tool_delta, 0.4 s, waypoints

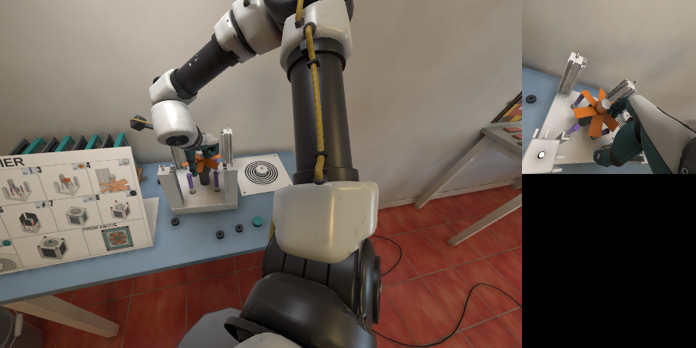R -148 423 460, 0 100 0, 20 0 98, 70, tips 15 5 124, 21 91 125, 7 89 125, -10 40 66, -21 39 60. Base. Head -64 42. Camera 610, 6 70 71, 100 -9 0

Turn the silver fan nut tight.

R539492500500500502498t500500500i502495500m500500500r500500500l500500500 B500500500 E501500
